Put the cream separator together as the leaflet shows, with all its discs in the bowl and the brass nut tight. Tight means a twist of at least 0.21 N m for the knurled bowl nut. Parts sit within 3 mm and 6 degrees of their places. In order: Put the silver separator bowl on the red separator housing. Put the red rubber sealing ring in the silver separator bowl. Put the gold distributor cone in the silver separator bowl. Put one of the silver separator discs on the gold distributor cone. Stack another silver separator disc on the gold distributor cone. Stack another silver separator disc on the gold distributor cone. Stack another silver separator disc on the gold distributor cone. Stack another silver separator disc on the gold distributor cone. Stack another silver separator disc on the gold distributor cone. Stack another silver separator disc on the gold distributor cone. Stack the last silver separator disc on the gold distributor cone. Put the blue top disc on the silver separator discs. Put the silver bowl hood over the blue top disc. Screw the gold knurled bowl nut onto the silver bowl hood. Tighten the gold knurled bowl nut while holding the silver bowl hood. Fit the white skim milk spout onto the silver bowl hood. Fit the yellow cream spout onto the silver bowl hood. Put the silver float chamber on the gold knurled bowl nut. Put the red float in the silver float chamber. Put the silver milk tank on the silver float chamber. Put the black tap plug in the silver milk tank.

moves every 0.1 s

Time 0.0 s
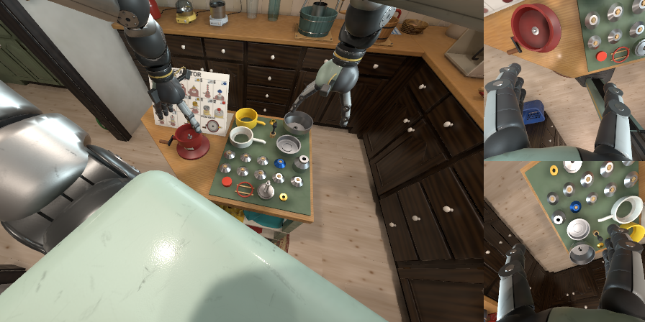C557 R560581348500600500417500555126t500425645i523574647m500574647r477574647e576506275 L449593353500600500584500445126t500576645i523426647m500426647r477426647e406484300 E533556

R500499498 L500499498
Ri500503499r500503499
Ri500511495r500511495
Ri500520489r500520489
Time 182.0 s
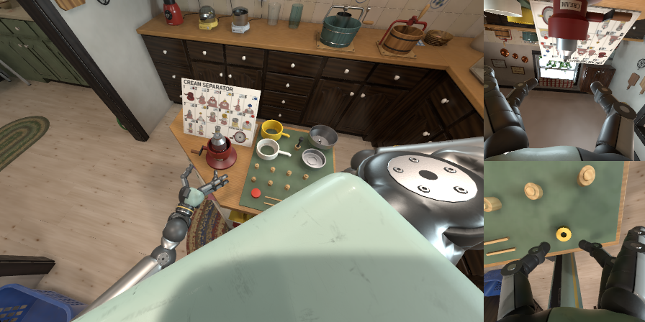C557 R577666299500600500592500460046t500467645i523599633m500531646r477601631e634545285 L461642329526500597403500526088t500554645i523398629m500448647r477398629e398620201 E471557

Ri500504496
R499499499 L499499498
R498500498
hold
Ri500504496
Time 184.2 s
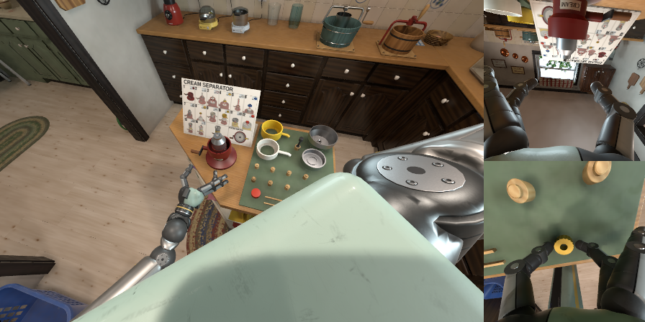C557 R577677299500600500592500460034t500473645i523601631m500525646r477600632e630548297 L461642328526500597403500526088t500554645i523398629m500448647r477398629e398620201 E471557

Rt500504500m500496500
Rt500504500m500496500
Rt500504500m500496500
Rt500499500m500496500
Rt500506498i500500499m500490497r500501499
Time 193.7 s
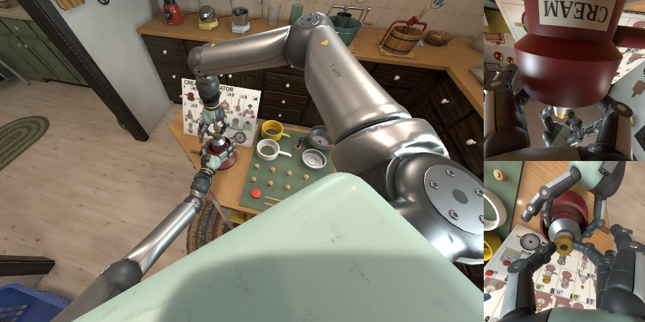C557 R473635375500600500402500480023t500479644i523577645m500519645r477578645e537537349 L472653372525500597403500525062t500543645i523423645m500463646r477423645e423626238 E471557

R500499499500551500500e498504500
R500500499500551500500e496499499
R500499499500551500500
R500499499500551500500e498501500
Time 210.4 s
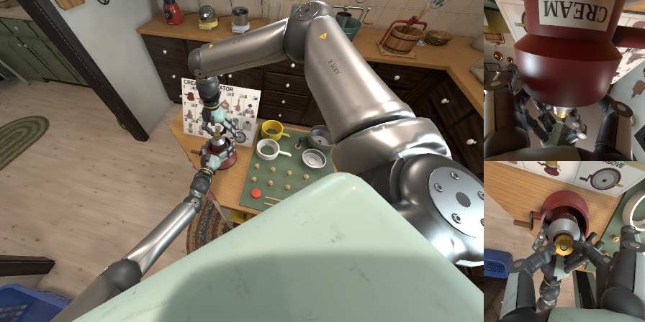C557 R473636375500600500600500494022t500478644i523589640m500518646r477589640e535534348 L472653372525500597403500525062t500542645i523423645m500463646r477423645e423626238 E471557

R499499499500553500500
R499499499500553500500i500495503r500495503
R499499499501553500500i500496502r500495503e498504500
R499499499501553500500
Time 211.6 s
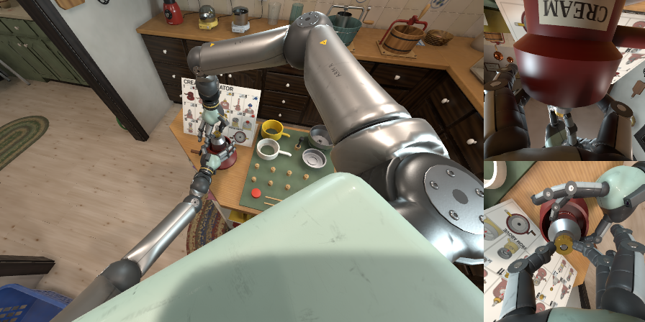C557 R473635375500600500422500437022t500478644i523578645m500518646r477578645e537538349 L472653373525500597403500525062t500543645i523423645m500463646r477423645e422626238 E471557

R500499499501554500500e498500500
R500499499500553499500
R500499499500553500500e496498499
R500499499500553500500
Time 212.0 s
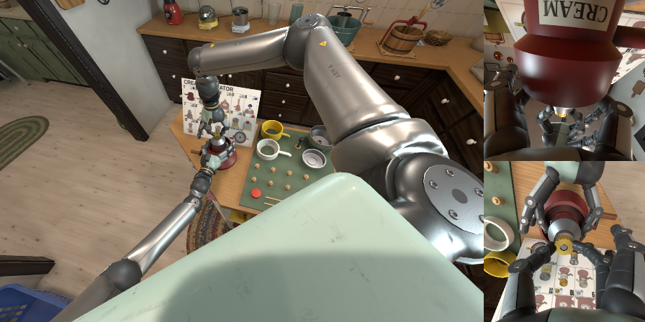C557 R473636375500600500401500512022t500479644i523578645m500518646r477577645e537538349 L472653373525500597403500525062t500542645i523423645m500463646r477423645e423626238 E471557

R500499499500552500500e496498499
R500499499500553500500
R500499499501553500500e499501500
R500499499500552500500e499501500
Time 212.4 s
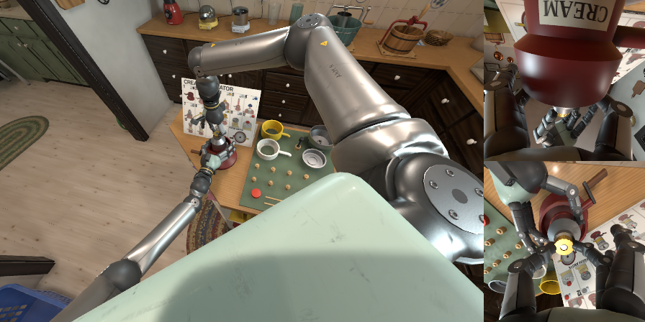C557 R473636375500600500440500580022t500479644i523578645m500518646r477577645e537538349 L472653372525500597403500525062t500542645i523423645m500463646r477423645e422626238 E471557

R500499499500543500500
R500499499500532500500
R500498499500518500500
hold
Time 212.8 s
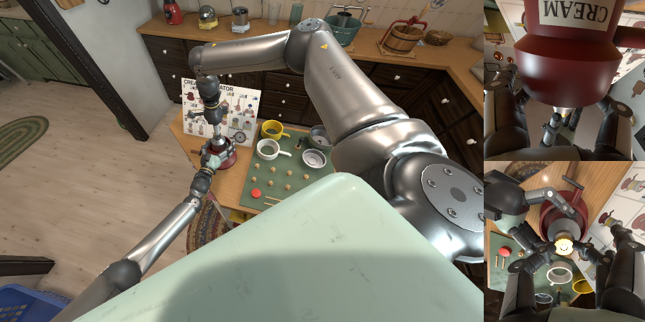C557 R473636375500600500476500597022t500479644i523578645m500518646r477577645e538540349 L472653372525500597403500525062t500542645i523423645m500463646r477423645e423626238 E471557

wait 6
Rt500512496m500481493
Rt500501500m500499500
Rt500499500m500501500
hold
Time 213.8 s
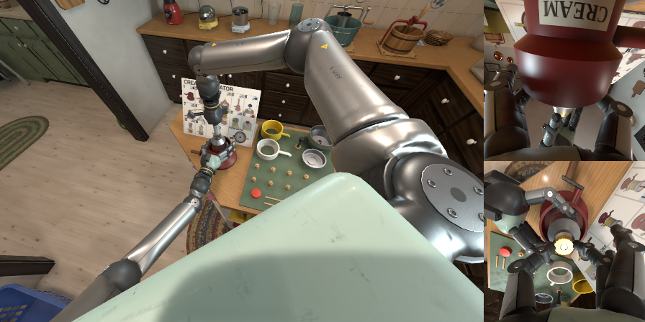C557 R473635375500600500476500597027t500476645i523578645m500521647r477577645e538540349 L472653372525500597403500525062t500542645i523423645m500463646r477423645e423626238 E471557

Rt500500499m500500499
R500499499500499500500t500500499m500500499
Rt500496500i500502499m500505500r500502499
R500499498500498499500t500493500i500512494m500507500r500512494
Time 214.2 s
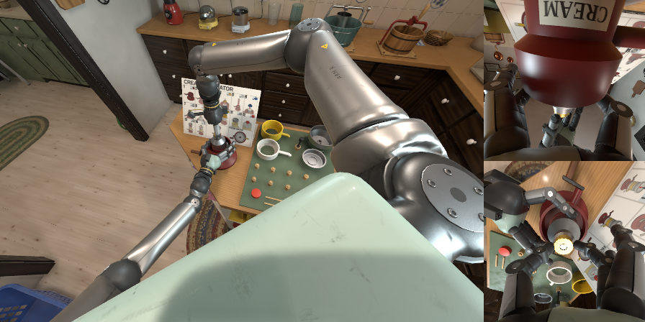C557 R473635375500600500474500597031t500474645i523579644m500523646r477579645e538540349 L472653372525500597403500525062t500542645i523423645m500463646r477423645e423626238 E471557

R500499498500488499500i500517491r500514492
R500499499500475500500t500497500i500516490m500503500r500514492
R500499499500462501500t500500501i500512491r500513491e495490498
R500499499500452500500t500501500i500509493r500510492
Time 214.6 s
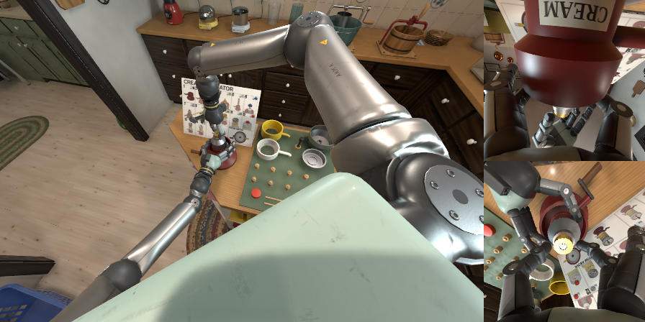C557 R473635375500600500435500576039t500470645i523598633m500527646r477596634e537537349 L472653372525500597403500525062t500542645i523423645m500463646r477423645e422626238 E471557

R500499499500448500500i500506495r500507494
R499499499500448500500r500505496
R500499499500447500500e493488497
R500499499500447500500i500502498
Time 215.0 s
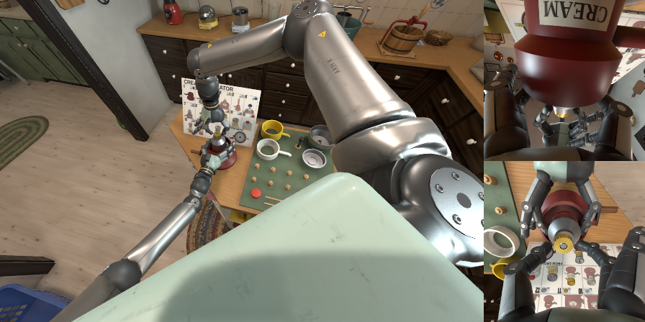C557 R473635375500600500400500507039t500471645i523599632m500527646r477603629e535533348 L472653372525500597403500525062t500542645i523423645m500463646r477423645e423626238 E471557

R500499499500447500500i500503498
R500500498500447500500e496496498
R500499499500448500500i500503497e500502500
R501499499500447500500
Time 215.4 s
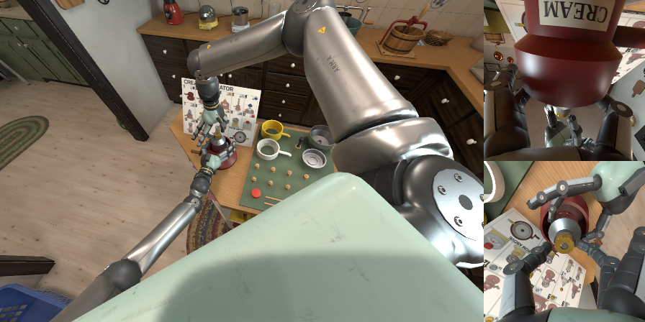C557 R473635375500600500425500434039t500471645i523602630m500527646r477603629e534530347 L472653372525500597403500525062t500542645i523423645m500463646r477423645e423626238 E471557

R500499499500447500500e498501500
R499499499500447500500
R500500499500448500500e498502500
R500499499500447500500e500504501
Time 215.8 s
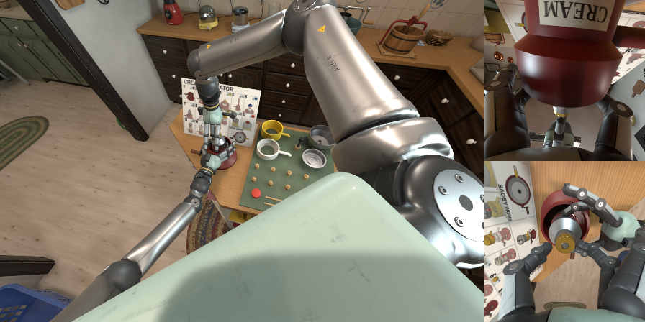C557 R473635375500600500495500400039t500471645i523602629m500527646r477603629e534529347 L472653372525500597403500525062t500542645i523423645m500463646r477423645e423626238 E471557

R500500499500447500500
R500499499500447500500e498501500
R500499498500448500500
R500499499500449500500e499502500
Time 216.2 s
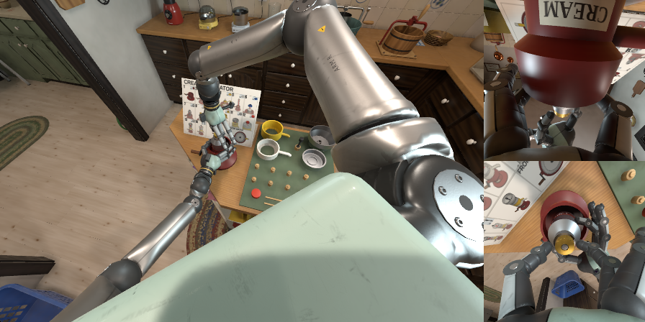C557 R473635375500600500568500427039t500471645i523602629m500527646r477603629e534529347 L472653372525500597403500525062t500542645i523423645m500463646r477423645e423626238 E471557

R499498499500457500500
R500500499500468500500e500506501
R500499499500482500500
hold
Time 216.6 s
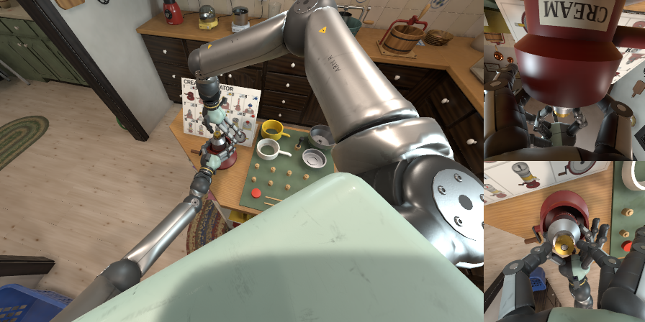C557 R473635375500600500591500459039t500471645i523602629m500527646r477603629e534530347 L472653372525500597403500525062t500542645i523423645m500463646r477423645e422626238 E471557

hold
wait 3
R499500499
hold
hold
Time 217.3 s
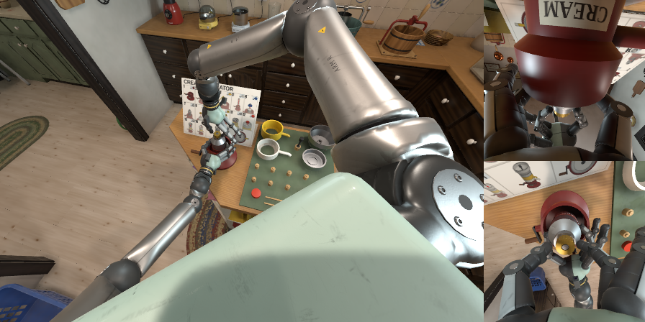C557 R473635375500600500591500459039t500471645i523602629m500527646r477603629e534530347 L472653372525500597403500525062t500542645i523423645m500463646r477423645e422626238 E471557

hold
R501500498t500503500m500497500
R502500498t500505500m500495500
hold
Rt500505500m500495500
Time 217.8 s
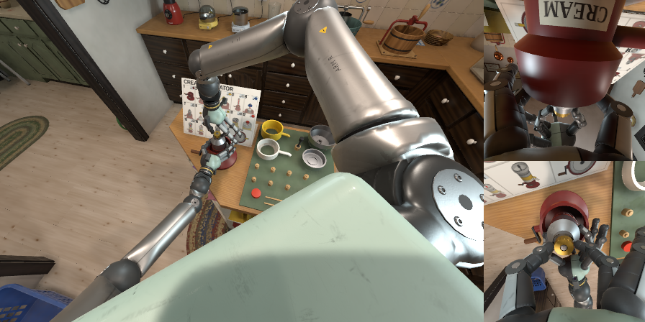C557 R473635375500600500591500459030t500475645i523602629m500523646r477603629e535530347 L472653372525500597403500525062t500542645i523423645m500463646r477423645e422626238 E471557

Rt500505500m500495500
R500499498500501500500m500495500
Rt500501500m500499500
R500500499500502500500t500509497i500497502m500486495r500498502
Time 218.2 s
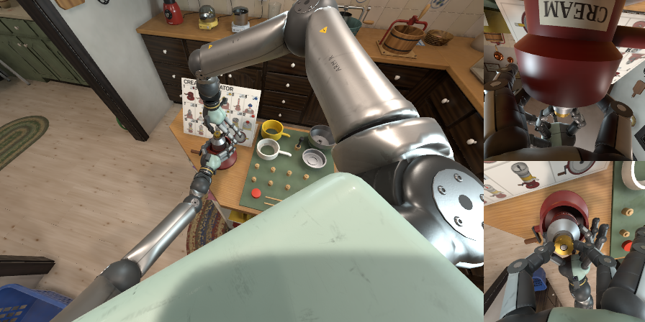C557 R473635375500600500591500458026t500477645i523602629m500520647r477603629e535530347 L472653372525500597403500525062t500542645i523423645m500463646r477423645e422626238 E471557

R500500499500511500500t500518493i500494505m500474488r500495504
R500499499500522500500t500524489i500494505m500466482r500494505
R500499499500533500500t500523490i500494505r500494505
R500499499500542500500t500524490i500494505m500466483r500494505
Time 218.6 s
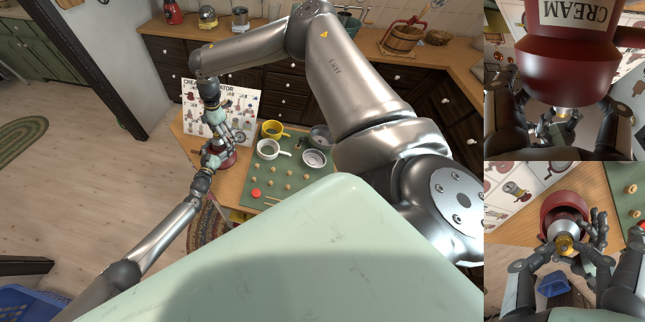C557 R474636375500600500568500427022t500479644i523595635m500519646r477596634e536533348 L472653372525500597403500525062t500542645i523423645m500463646r477423645e422626238 E471557

R500499499500545500500t500523490i500493505r500494505
R499499499500546500500i500493504m500466482r500493505
R499499499501546500500i500493504
R500499499501547499500i500493504e500507501
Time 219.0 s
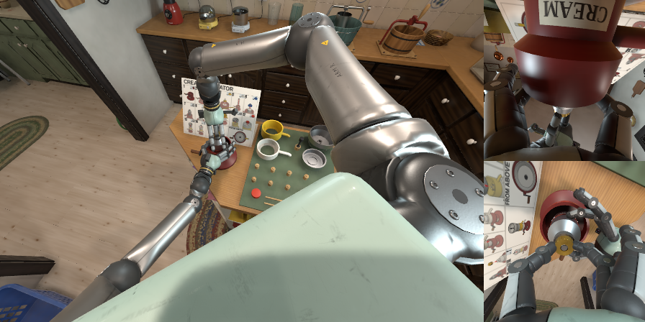C557 R473636375500600500505500400022t500479644i523587640m500519646r477589640e537538349 L472653372525500597403500525062t500542645i523423645m500463646r477423645e422626238 E471557

R500499499500546500500i500493504r500498501e497501500
R499499499500546500500i500493504r500498501e498500500
R500499499500546500500r500498501e496499499
R500499499500545500500i500496501r500497502
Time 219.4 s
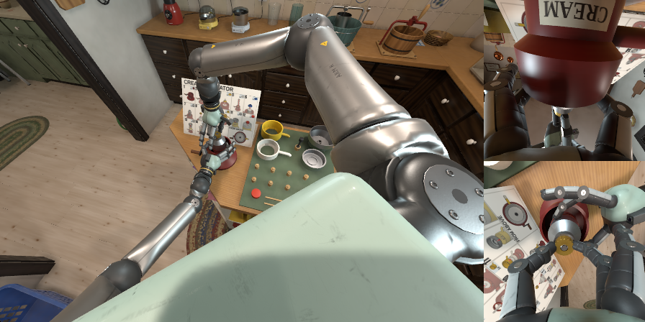C557 R473636375500600500440500420022t500479644i523579645m500519646r477587641e537538349 L472653373525500597403500525062t500542645i523423645m500463646r477423645e423625238 E471557

R500499499500537500500e499502500
R500499500500528499500e496496499
R500499500501515499500
hold
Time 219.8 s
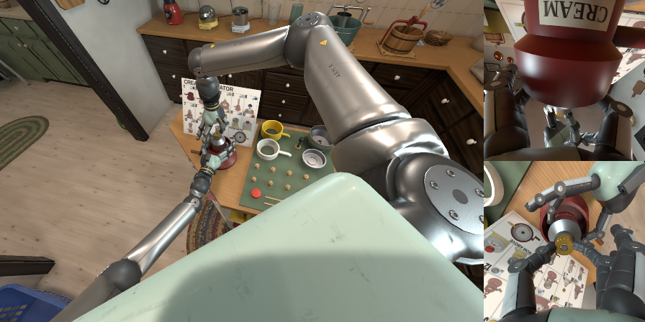C557 R473636375500600500416500445022t500479644i523577645m500519646r477585643e537538349 L472653373525500597403500525062t500542645i523423645m500463646r477423645e423626238 E471557

hold
R501499499500500500500
R501499499500504500500
R500499499500522500500
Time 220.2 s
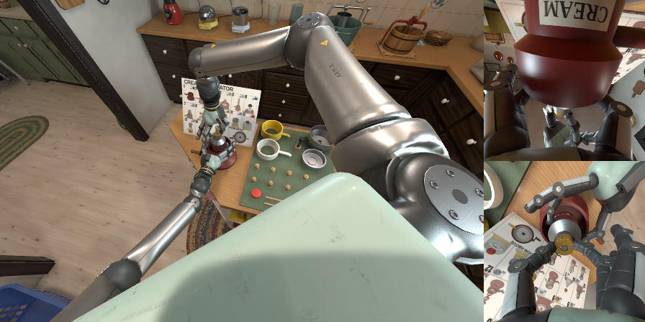C557 R473636375500600500413500451022t500479644i523577645m500519646r477585643e537538349 L472653372525500597403500525062t500542645i523423645m500463646r477423645e423626238 E471557

R500499499500538500500e496499499
R501499499500528499500
R500499499500511499500
hold
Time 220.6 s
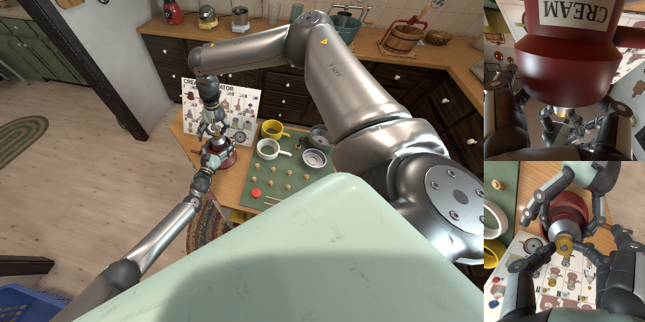C557 R473635375500600499402500482022t500479644i523577645m500519646r477585643e537537349 L472652373525500597403500525062t500542645i523423645m500463646r477423645e422626238 E471557

hold
R501499499501522500500
R501499499501541500500e498500500
R501499499500531500500
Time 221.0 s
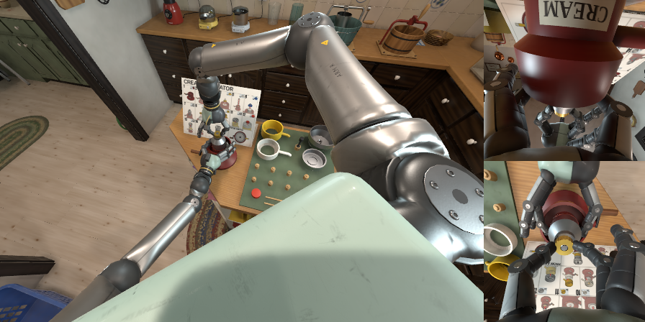C557 R473636375500600500401500517022t500479644i523577645m500519646r477585643e537538349 L472653372526500597403500526062t500542645i523423645m500463646r477423645e422626238 E471557

hold
hold
R500499499500501499500
hold
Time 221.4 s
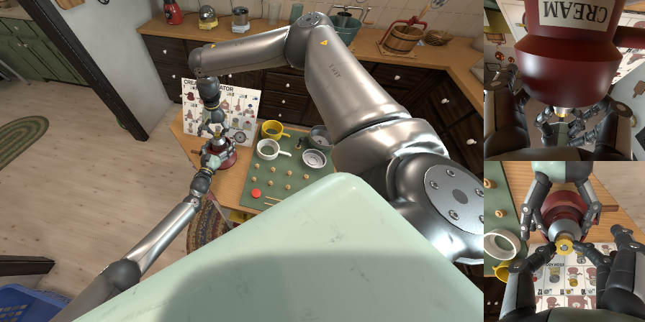C557 R473636375500600500402500521022t500479644i523577645m500519646r477585643e537538349 L472653372526500597403500526062t500542645i523423645m500463646r477423645e422626238 E471557

hold
R501499499500516500500
R501499499500528500500
R501499499500521500500
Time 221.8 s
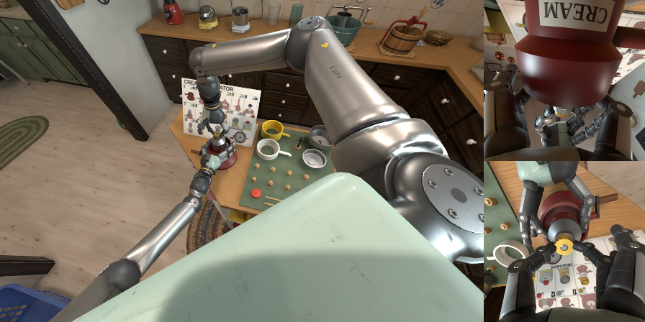C557 R473636375500600499410500543023t500479644i523577645m500519646r477585643e538539349 L472653372526500597403500526061t500542645i523423645m500463646r477423645e422626238 E471557

hold
Lt500474494m500539488
hold
R500499499500504499500e495497499
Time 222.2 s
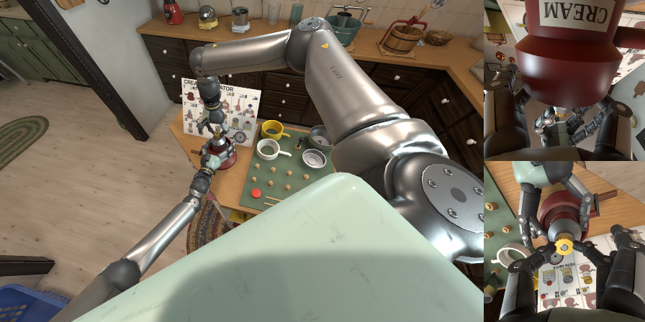C557 R473636375500600500411500546023t500479644i523577645m500519646r477585643e538540349 L472653372526500596404500526061t500542645i523423645m500463646r477423645e422625238 E471557

R500499499500517499500e493493498 L499500499
R500499499500528499500
R500499499500521500500
R501499499500509500500
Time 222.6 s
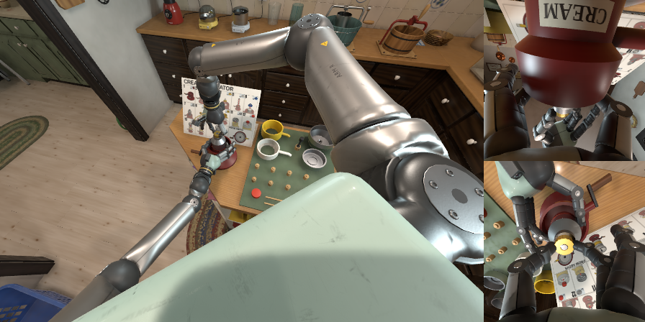C557 R473636375500600499426500568023t500479644i523577645m500519646r477585643e537538349 L472653372527500596404500527061t500542645i523423645m500463646r477423645e422625238 E471557

hold
hold
Rt500518493m500473488r500501499 Lt500480496m500530493
Rt500506498m500490497r500501500 Lt500493499m500511499
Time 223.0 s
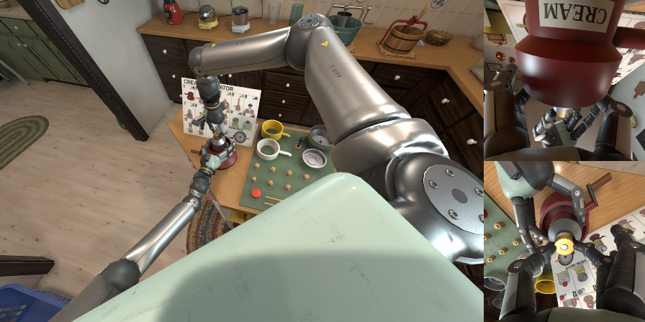C557 R474636375500600500427500568024t500479644i523577645m500520646r477585642e538538349 L472653372527500596404500527061t500542645i523423645m500463646r477423645e422625238 E471557

Rt500499500m500500501r500501500 Lt500501500m500500501
R500499499m500500501r500499500 Lm500500501
Rt500499500m500500499 Lt500501500m500501499
Rm500500499 Lt500501500m500501499
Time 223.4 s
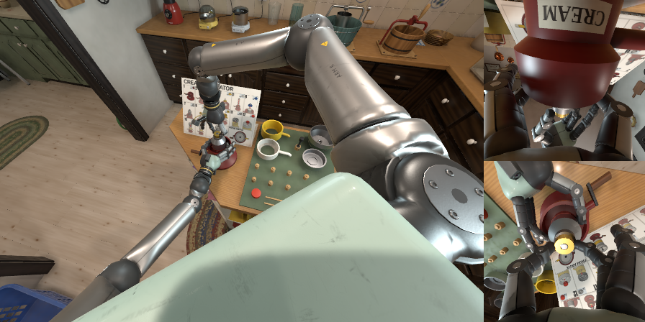C557 R474636375500600499427501569028t500476645i523577645m500522647r477581645e537538349 L472653372525500597403500525066t500544645i523423645m500460646r477423645e422626238 E471557

Rt500497500i500503499m500502499r500502499 Lt500504500m500499499
Rt500492500i500510495m500507500r500512492 Lt500511501i500492496m500493500r500492496
Rt500490500i500513493m500508500r500517489 Lt500515500i500486492m500486500r500486492
Rt500494500i500514492m500505500r500515489 Li500486492m500487500r500486492
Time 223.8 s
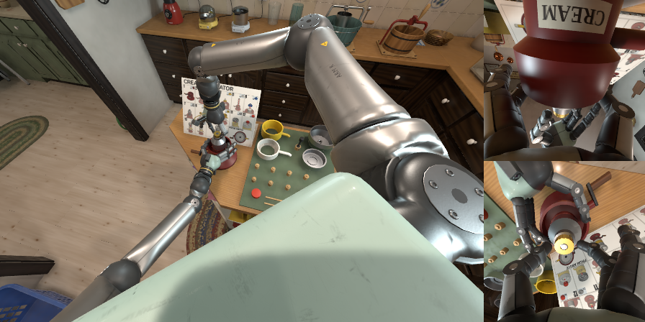C558 R474636375500600499428501569042t500469645i523588639m500529646r477590639e537538349 L472653372525500597403500525086t500554646i523413640m500450646r477413640e423626238 E471557

Rt500498500i500511493r500510492 Li500488492m500492500r500488492
Ri500509493 Li500491494m500498500r500491494
Ri500508494r500505496 Li500492495r500492495
Rr500511491 Lt500499499i500494496r500494496
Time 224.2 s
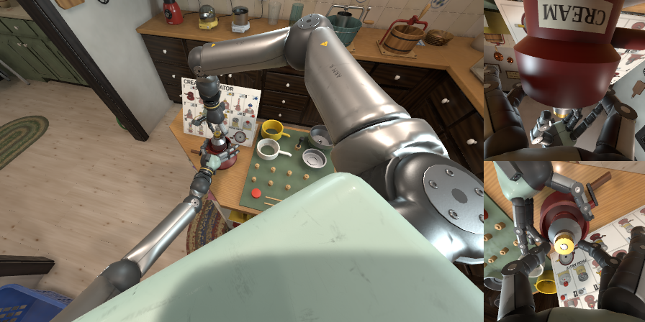C558 R474636375500600499428501569044t500468645i523600631m500530646r477594636e537538349 L472653372525500597403500525095t500559645i523401632m500446646r477401632e423626238 E471557

Ri500504497 Lt500498500i500496496r500496496
Rr500507494 Lt500498500
Lt500498500i500498498r500498498
Lt500498500i500498498r500498498
R500497498 L500498497
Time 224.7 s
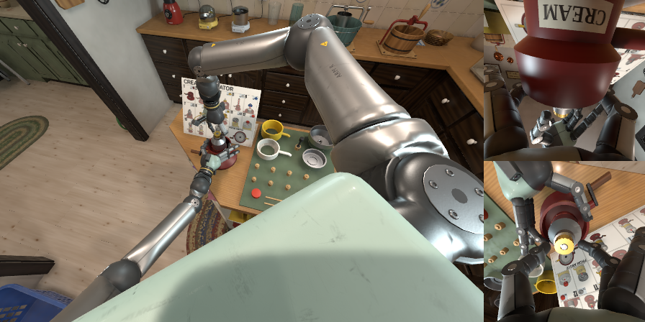C558 R474636375500600499428501569044t500468645i523602629m500530646r477603629e537538349 L472653372525500597403500525093t500557645i523400632m500446646r477400632e423626238 E471557

R500491498 L498498489i500496496r500496496
R500485499e498486498 L495499480i500496496r500496496
R500478498e498480497 L491500470
R500473498e498479496 L490500462
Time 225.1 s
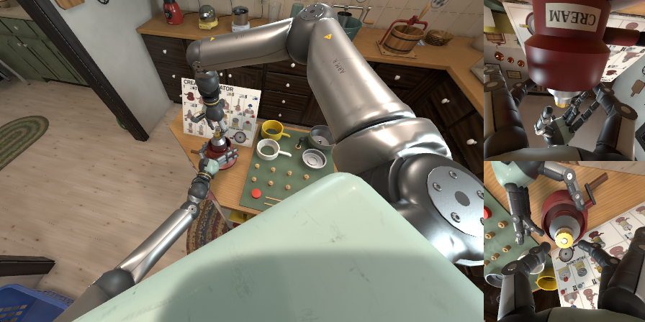C558 R473630374500600499428500569044t500468645i523602629m500530646r477603629e538534348 L470653364525500597403500525093t500556645i523401632m500446646r477401632e418627231 E471557

R500476498 L489499459
R500482499 L489498459
R500490499e497493498 L489494459
Re497494498 L489489458
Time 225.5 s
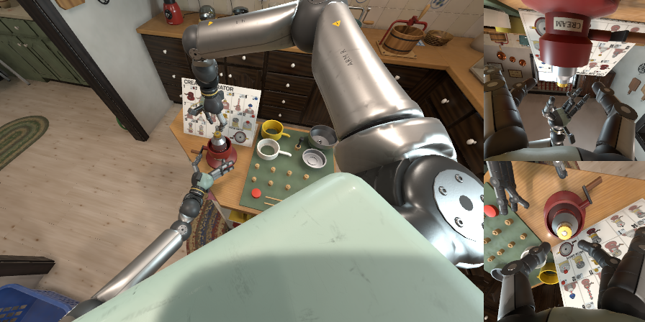C557 R473622375500600499428500569044t500468645i523602629m500530646r477603629e538528347 L465652347525501597403500525093t500556645i523401632m500446646r477401633e409626216 E471557

L490482461
L491477465
L494479473
L496485481
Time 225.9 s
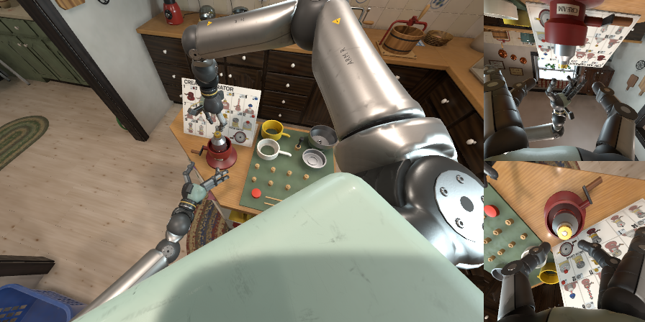C557 R474622375500600499428501569044t500468645i523602629m500530646r477603629e538527347 L462644332525501597403500525093t500556645i523401632m500446646r477401633e401622204 E471557

L499492491
L500497498
hold
L500499499
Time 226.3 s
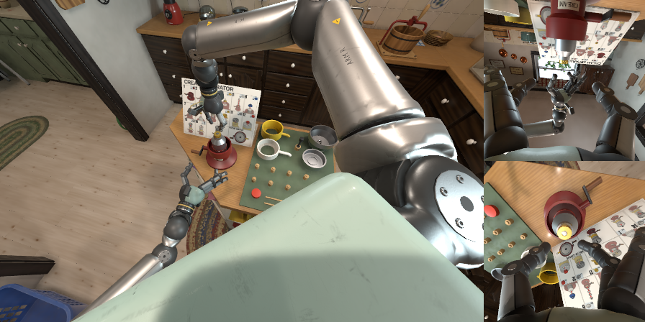C557 R473622375500600499428501569044t500468645i523602629m500530646r477603629e538527347 L461642330525500597403500525093t500556645i523401632m500446646r477401633e400621202 E471557

R501499499
hold
hold
R502499499
hold
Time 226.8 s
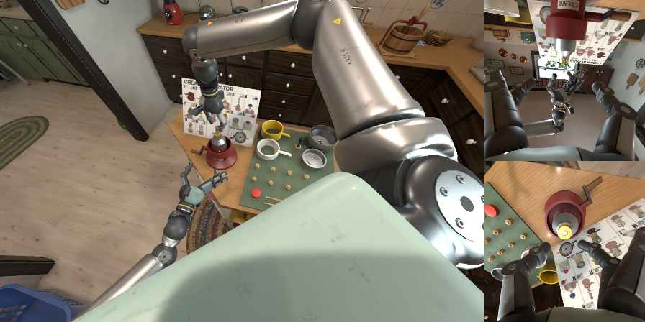C557 R474622375500600499428501569044t500468645i523602629m500530646r477603629e538527347 L461642330525500597403500525093t500556645i523401632m500446646r477401633e400621202 E471557

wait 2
Rt500496501m500504501
Rt500478502m500521502
Rt500452496m500545497r500500499
Rt500443486i500500499m500555489r500502498
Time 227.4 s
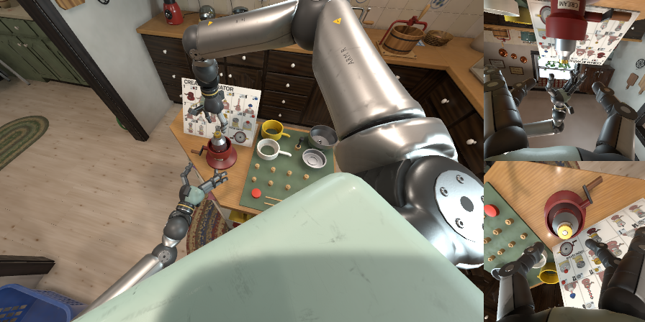C557 R474622375500600499428501569084t500449647i523602629m500551649r477602629e538527347 L461642330525500597403500525093t500556645i523401632m500446646r477401633e400621202 E471557

Rt500449478m500550481r500503497
hold
Rm500515489
Rm500506495
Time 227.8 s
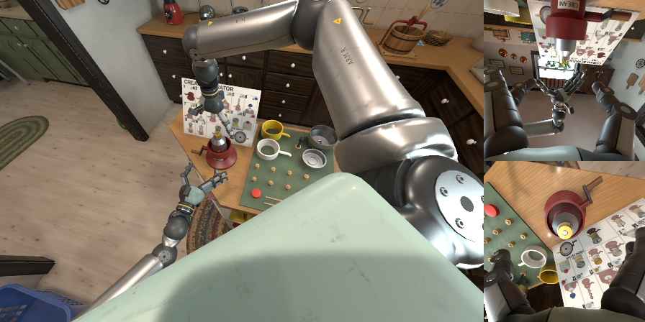C557 R474622375500600499428501569126t500404631i523602629m500600631r477603629e538527347 L461642330525500597403500525093t500556645i523401632m500446646r477401633e400621202 E471557

Rt500495496
Rt500496496
R505500500500499500500t500502502i500496503m500495503r500495503
R514501500500496500500t500506505i500492505m500491505r500491505
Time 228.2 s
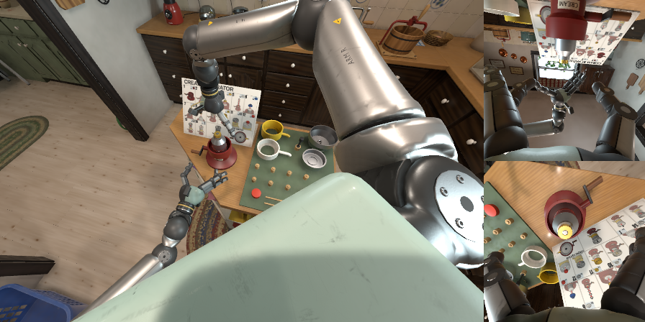C557 R475623375500600499427501568126t500399626i523601629m500600630r477602630e539527347 L461642330525500597403500525093t500556645i523401632m500446646r477401633e400621202 E471557

R524503501500491500500t500509508i500489507m500489507r500489506
R532504502500487500500t500511509i500488507m500489507r500491504
R537506503500485500500t500511509i500489508m500489508r500494503
R539506503500483500500t500511508i500490507m500489507r500494504
